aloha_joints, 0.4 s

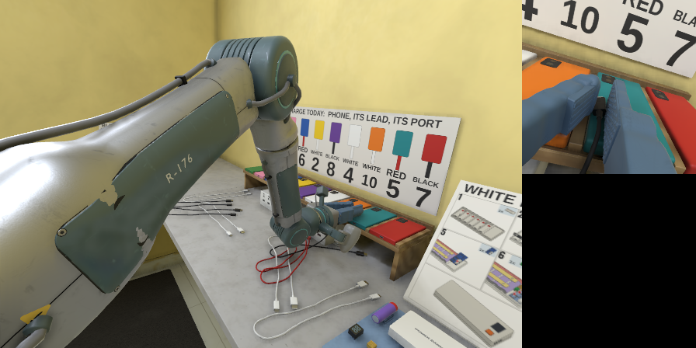R joints -52 58 96 -146 66 -15, 613 537 126, 93 36 -2, 36 -93 1, 10. Torso joints 143. Base. Camera 199 -83 426, 19 94 -28, 98 -19 4
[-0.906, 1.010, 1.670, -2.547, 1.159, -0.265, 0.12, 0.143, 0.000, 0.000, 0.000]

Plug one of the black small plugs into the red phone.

[-0.902, 1.007, 1.674, -2.552, 1.161, -0.256, 0.10, 0.143, 0.000, 0.000, 0.000]
